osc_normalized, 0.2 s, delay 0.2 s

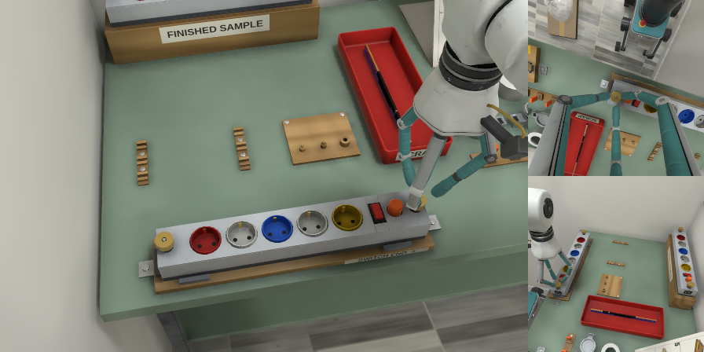R 440 -151 95, 0 0 -100, 30 95 0, 24, tips 0 -19 199, 15 9 200, -16 9 199. Camera 125 138 645, 58 -14 -80, -27 -96 -2

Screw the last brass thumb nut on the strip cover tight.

[0.004, 0.000, -0.002, 0.003, -0.010, 0.635, 0.72, 0.000, 0.000, 0.000, 0.000, 0.000, 0.000, 0.000, 0.000, 0.000]
